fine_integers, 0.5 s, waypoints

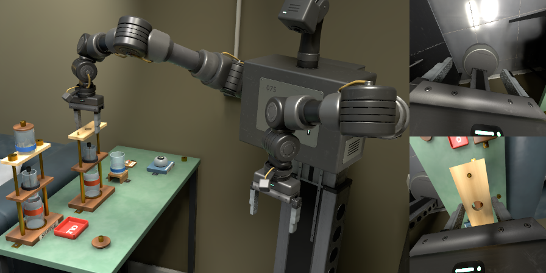R 413 -620 283, 0 0 -100, 43 -90 0, 61. L 364 130 234, 0 0 -100, 0 -100 0, 110. Base. Camera 1233 664 853, -69 -62 -37, -68 73 3
41309,-62019,28281,-30612,-6922,-59,6090,36430,12992,23401,31409,20,2,11000,0,0,0

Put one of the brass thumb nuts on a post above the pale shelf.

41287,-62051,29412,-30606,-6910,-54,7585,36448,12966,23398,31412,19,0,11000,-1,0,1
